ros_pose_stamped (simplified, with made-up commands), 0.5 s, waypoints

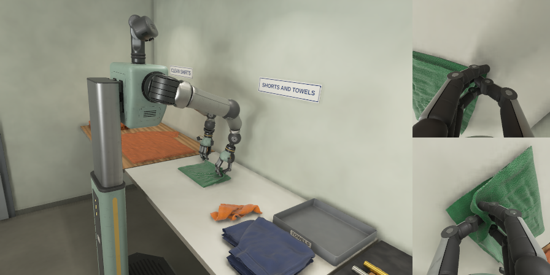R 537 -56 40, -25 13 -96, -85 44 28, 1, tips 0 -3 141, 23 3 143, 0 16 147, -23 3 143. L 589 197 42, -13 -2 -99, 98 18 -13, 0, tips 0 -4 140, 23 6 142, 0 -14 150, -23 4 143. Base. Camera -396 -1215 722, 55 78 -30, 83 -56 5
right_pose: {position: {x: 0.5369, y: -0.0565, z: 0.0400}, orientation: {x: 0.515, y: -0.846, z: -0.120, w: 0.074}}
right_gripper: {position: 0.0012}
right_thumb: {thumb_x: 0.0000, thumb_y: -0.0027, thumb_z: 0.1411}
right_index: {index_x: 0.0230, index_y: 0.0030, index_z: 0.1432}
right_middle: {middle_x: 0.0000, middle_y: 0.0162, middle_z: 0.1472}
right_ring: {ring_x: -0.0230, ring_y: 0.0025, ring_z: 0.1435}
left_pose: {position: {x: 0.5886, y: 0.1967, z: 0.0423}, orientation: {x: -0.639, y: -0.766, z: 0.051, w: 0.043}}
left_gripper: {position: 0.0000}
left_thumb: {thumb_x: 0.0000, thumb_y: -0.0040, thumb_z: 0.1399}
left_index: {index_x: 0.0230, index_y: 0.0056, index_z: 0.1422}
left_middle: {middle_x: 0.0000, middle_y: -0.0143, middle_z: 0.1503}
left_ring: {ring_x: -0.0230, ring_y: 0.0037, ring_z: 0.1427}
base: {forward: 0.0000, left: 0.0000, turn_left: 0.000}

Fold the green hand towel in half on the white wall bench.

right_pose: {position: {x: 0.5446, y: -0.0574, z: 0.0349}, orientation: {x: 0.508, y: -0.849, z: -0.124, w: 0.076}}
right_gripper: {position: 0.0000}
right_thumb: {thumb_x: 0.0000, thumb_y: 0.0071, thumb_z: 0.1357}
right_index: {index_x: 0.0230, index_y: 0.0019, index_z: 0.1428}
right_middle: {middle_x: 0.0000, middle_y: 0.0024, middle_z: 0.1425}
right_ring: {ring_x: -0.0230, ring_y: 0.0003, ring_z: 0.1426}
left_pose: {position: {x: 0.5972, y: 0.1969, z: 0.0355}, orientation: {x: -0.636, y: -0.769, z: 0.051, w: 0.043}}
left_thumb: {thumb_x: 0.0000, thumb_y: -0.0116, thumb_z: 0.1353}
left_index: {index_x: 0.0230, index_y: 0.0058, index_z: 0.1422}
left_middle: {middle_x: 0.0000, middle_y: 0.0064, middle_z: 0.1416}
left_ring: {ring_x: -0.0230, ring_y: 0.0039, ring_z: 0.1427}
base: {forward: 0.0002, left: 0.0000, turn_left: 0.000}
